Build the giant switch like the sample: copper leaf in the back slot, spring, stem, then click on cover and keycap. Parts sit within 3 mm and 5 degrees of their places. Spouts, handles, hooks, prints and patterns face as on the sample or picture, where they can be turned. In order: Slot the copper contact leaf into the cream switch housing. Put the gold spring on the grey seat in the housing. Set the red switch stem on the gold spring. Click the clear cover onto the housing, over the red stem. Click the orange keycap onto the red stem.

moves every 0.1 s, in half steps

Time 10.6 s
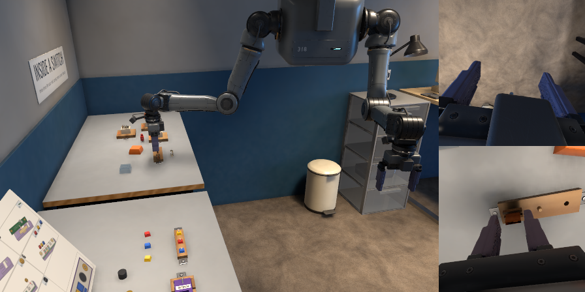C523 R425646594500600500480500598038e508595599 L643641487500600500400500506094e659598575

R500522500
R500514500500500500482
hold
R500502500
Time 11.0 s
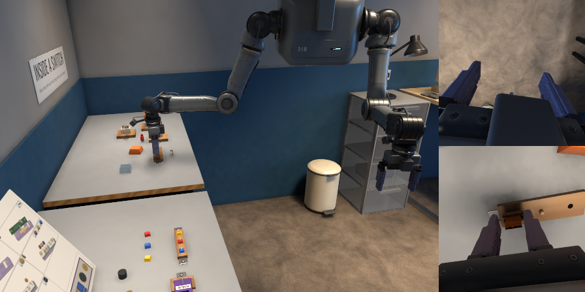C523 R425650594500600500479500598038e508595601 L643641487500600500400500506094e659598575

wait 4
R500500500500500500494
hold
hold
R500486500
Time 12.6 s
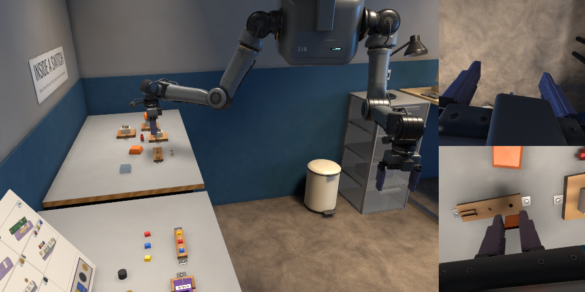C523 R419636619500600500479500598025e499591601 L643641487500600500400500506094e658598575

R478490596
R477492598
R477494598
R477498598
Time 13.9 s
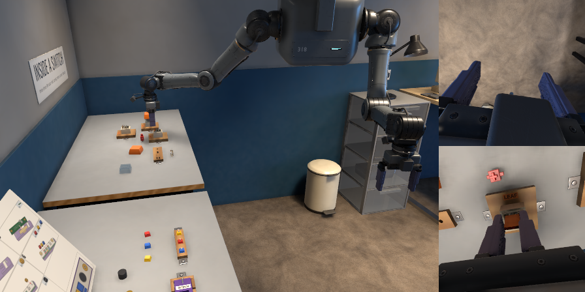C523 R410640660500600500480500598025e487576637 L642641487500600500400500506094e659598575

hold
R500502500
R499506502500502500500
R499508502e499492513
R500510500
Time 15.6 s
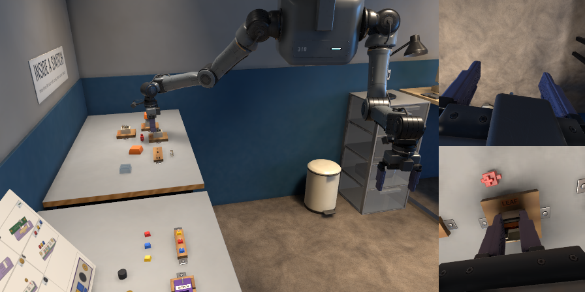C523 R410648660500600500480500598025e487573642 L643641487500600500400500506094e659598575

hold
hold
R502504501500500500510
R500500500500500500509
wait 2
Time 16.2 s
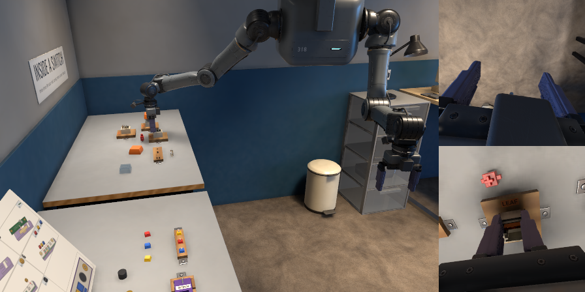C523 R409648660501600500480500598035e486572642 L643641487500600500400500506094e659598575

hold
hold
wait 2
R500488500
R502476494500504500492
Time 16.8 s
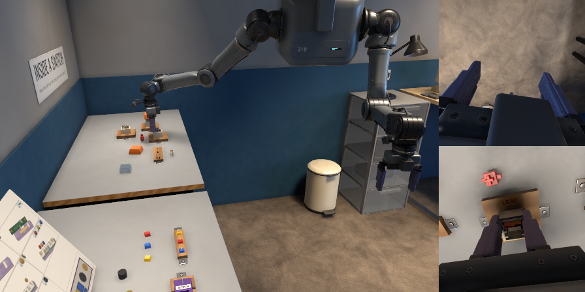C523 R410646660500600500481500598034e487572642 L643641487500600500400500506094e659598575

R515472472500516500500
R531476443500530500500e524556428
R546486421500536500500e537576383
R555494408500536500500e549574362
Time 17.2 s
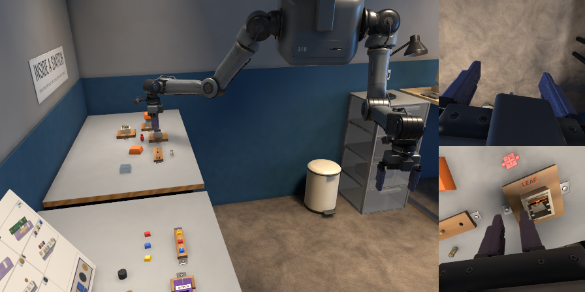C523 R417642647499600500503500600026e492583627 L643641487500600500400500506094e659598575

R559500403501534498500e558558372
R557502402499532497500e560542390
R557506402498532499500e561532410
R557510402500532500500
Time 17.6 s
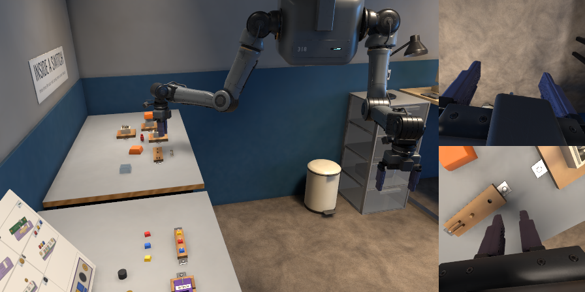C523 R428642628500600500525501597026e505594602 L642641487500600500400500506094e659598575

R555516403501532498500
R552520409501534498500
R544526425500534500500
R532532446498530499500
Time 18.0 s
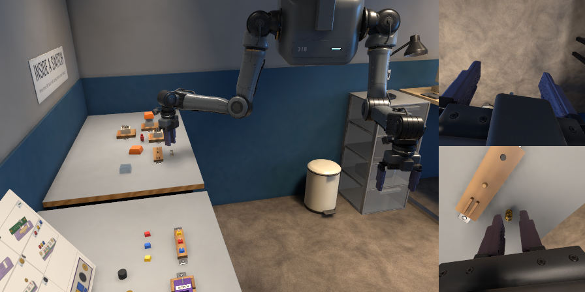C523 R440647607500600500551500586026e520598594 L643641487500600500400500506094e659598575

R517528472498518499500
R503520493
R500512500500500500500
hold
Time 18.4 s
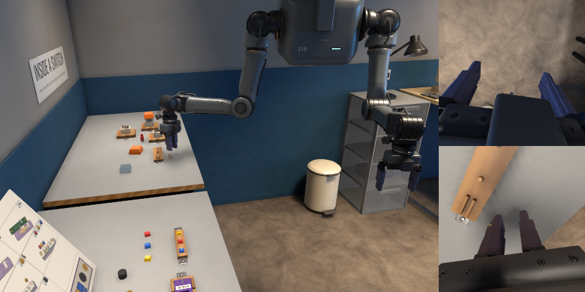C523 R442651605500600500556500583026e524599597 L642641487500600500400500506094e659598575

hold
hold
R497494480500514500500
R495490457500526500500
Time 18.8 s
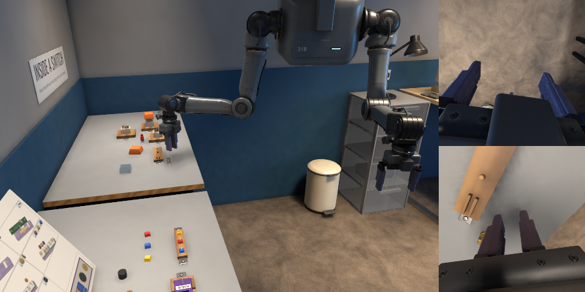C523 R441650602500600500561500579026e524599597 L643641487500600500400500506094e659598575

R495488440500532500500
R495488436500534500500
R495494440500534500500
R496502449500532500500
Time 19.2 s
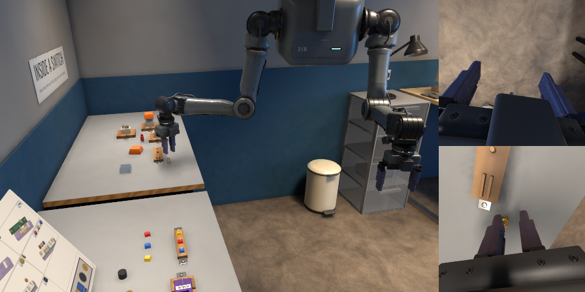C523 R440649588500600500579500561026e525599595 L642641487500600500400500506094e659598575

R498512471500520500500
R499516491
R500512500
hold
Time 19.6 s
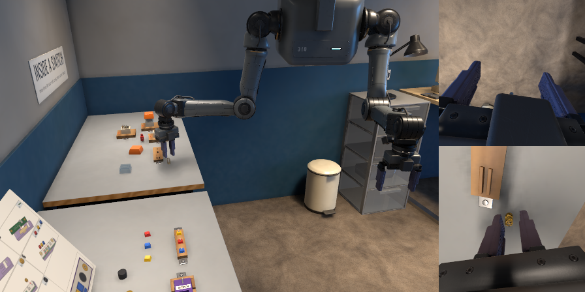C523 R440651586500600500583500556026e525599597 L643641487500600500400500506094e659598575

hold
R501490486499498502500
R503484475
R503496480
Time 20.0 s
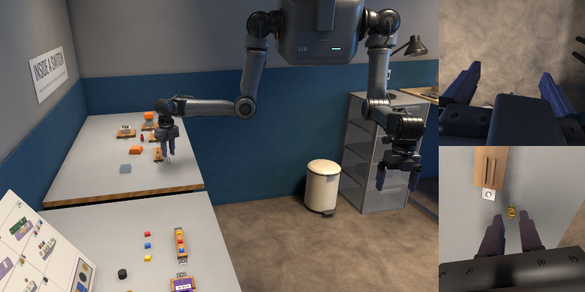C523 R440649582499600500582501557026e525599596 L643641487500600500400500506094e659598575

R502512494
R501512503
hold
R499500497
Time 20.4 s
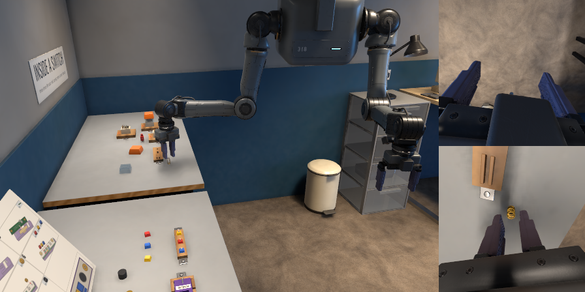C523 R441651582499600500582500557026e525600597 L643641487500600500400500506094e659598575

hold
hold
R500506500500502500500
R498514499
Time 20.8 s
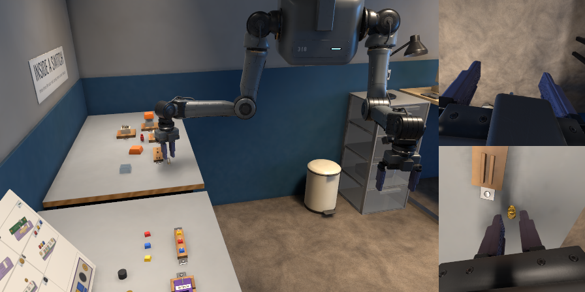C523 R441652582499600500583501556026e525600598 L643641487500600500400500506094e659598575

R500514500
R500510500
R500506500
hold
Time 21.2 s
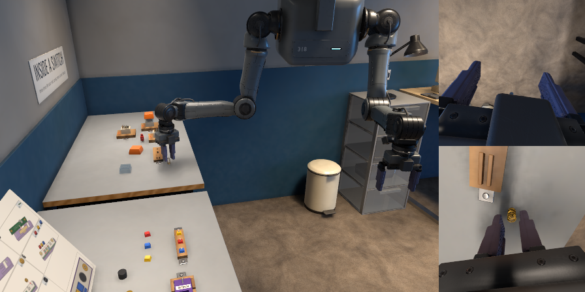C523 R441654582499600500583500556026e525600599 L643641487500600500400500506094e659598575

hold
R500500500500500500483
hold
hold
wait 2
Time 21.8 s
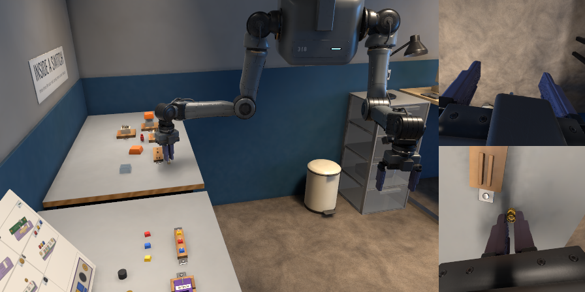C523 R441654582499600500583500556013e525600599 L643641487500600500400500506094e659598575

hold
R500498500500500500495
hold
R500500500
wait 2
R500490500
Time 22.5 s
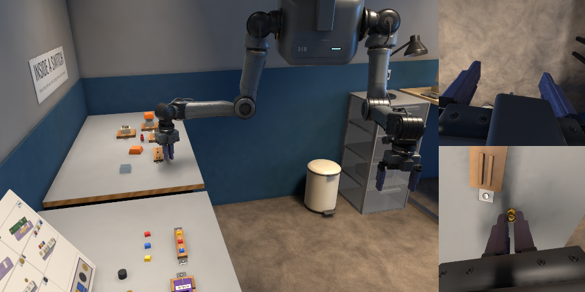C523 R441654582499600500583500556013e525600599 L643641487500600500400500506094e659598575

R499478502500498500500
R494464515501486498500
R489458534501474498500
R480458557500468500500
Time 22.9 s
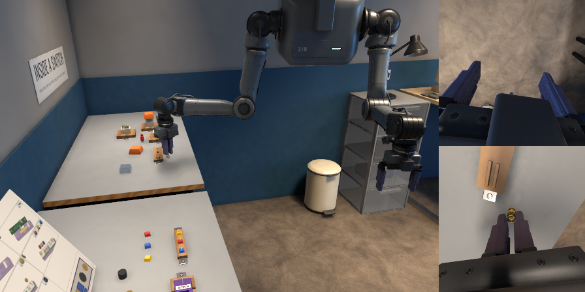C523 R439647586500600500577500564013e524599594 L643641487500600500400500506094e659598575

R478466573500466500500
R474472584500464500500
R472474590501466498500
R470478594503466499500
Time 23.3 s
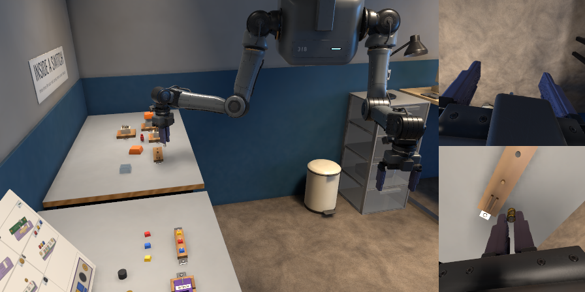C523 R434640604500600499557500582013e515596591 L643641487500600500400500506094e659598575

R470482594502466501500
R472486594500468500500
R471488596500468500500
R469488595502466501500
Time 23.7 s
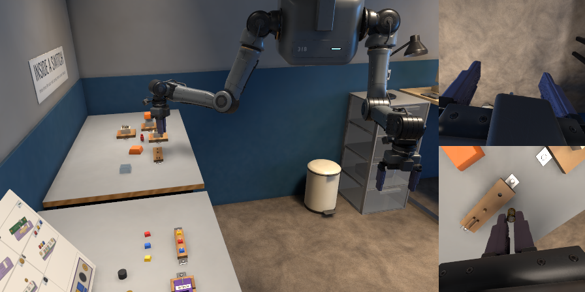C523 R427637625501600499534500594013e504593598 L643641487500600500400500506094e658598575

R469490595502466501500
R470494594500468500500
R473496592500466500500
R472498588502466501500
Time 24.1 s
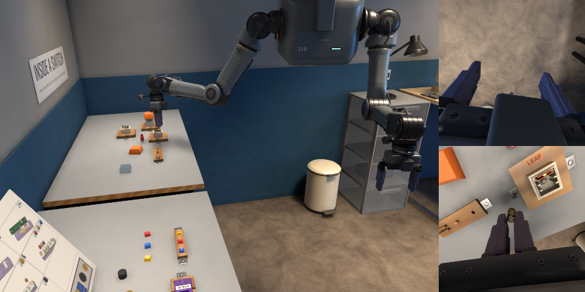C523 R421635646501600500508500600013e494588613 L642641487500600500400500506094e659598575

R475502580501466503500
R479510565499466502500
R486516546500468500500
R493518523500480500500
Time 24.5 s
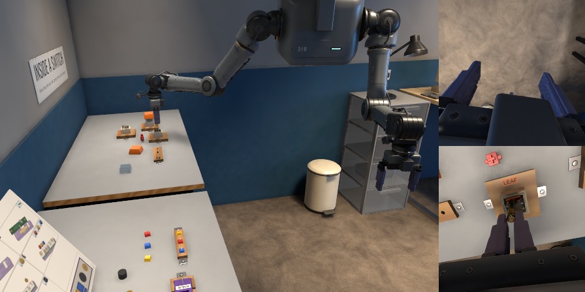C523 R416637659500600500486500599013e491582630 L643641487500600500400500506094e658598575

R498520506
R501514498
R502504501
hold
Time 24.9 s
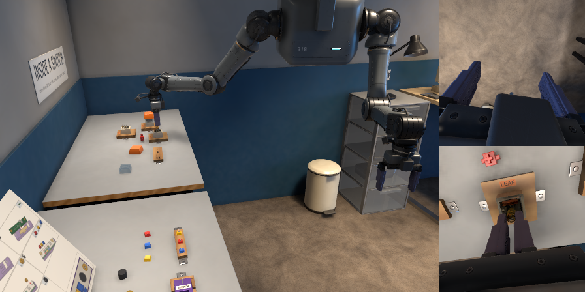C523 R416640661500600500480500598013e491581633 L643641487500600500400500506094e659598575

hold
R501516498
R501532498e509496527
R502530501e507494526
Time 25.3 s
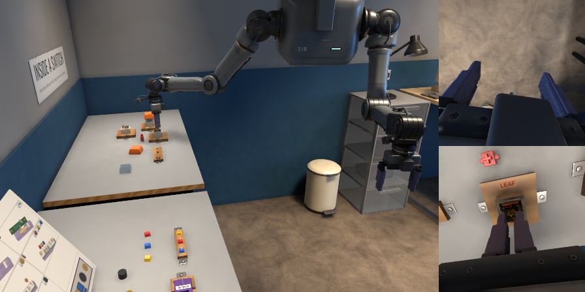C523 R416644661500600500480500598013e492581636 L643641487500600500400500506094e659598575

R501520503e505498515
Re504500506
hold
hold
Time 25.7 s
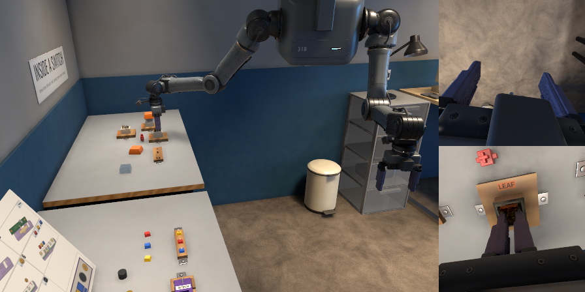C523 R416646661500600500480500598013e493580638 L643641487500600500400500506094e659598575

hold
R500500500500500500510
R500500500500500500506e497496507
hold
hold
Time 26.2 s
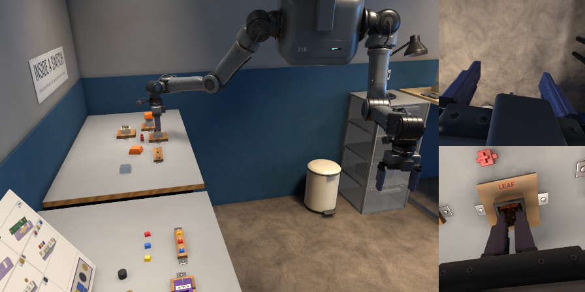C523 R416646661500600500480500598021e493580638 L642641487500600500400500506094e659598575

hold
hold
hold
hold
R500492500
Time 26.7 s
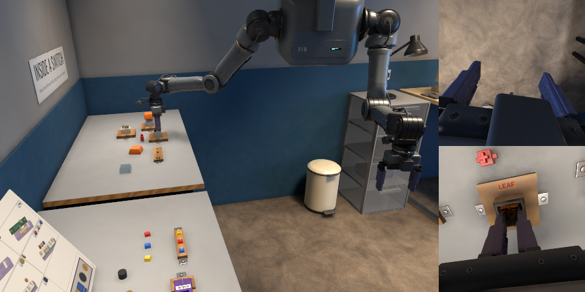C523 R416646661500600500480500598019e493580638 L643641487500600500400500506094e659598575

R500486500500502500511
R494484498500516500500
R493488495500530500500
R490492494500534500500
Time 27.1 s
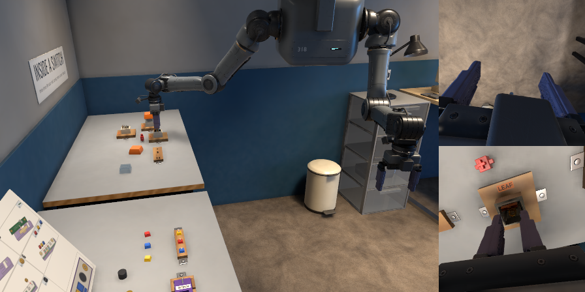C523 R415643661500600500495500600030e492580636 L642641487500600500400500506094e659598575

R486494492500536500500
R481494493500536500500
R481496493500536500500
R482498491502536501500
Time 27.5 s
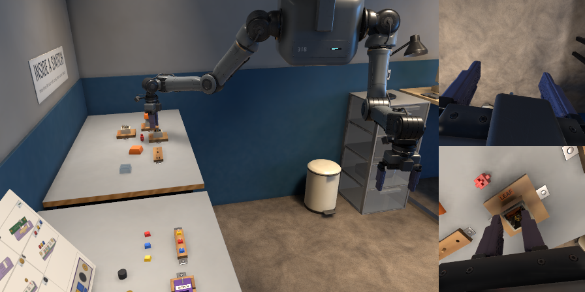C523 R411642659500600500523500597030e490580634 L642641487500600500400500506094e659598575

R482500491502536501500
R480500490500536500500
R480500490500536500500
R478500489500536500500
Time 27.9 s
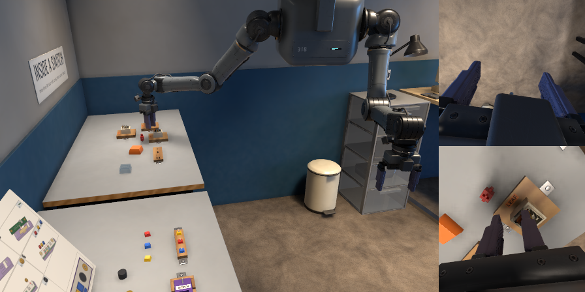C523 R407642657501600500549499587030e488579633 L642641487500600500400500506094e659598575

R480500490500536500500
R480500490500536500500
R480502490500536500500
R480502490500536500500
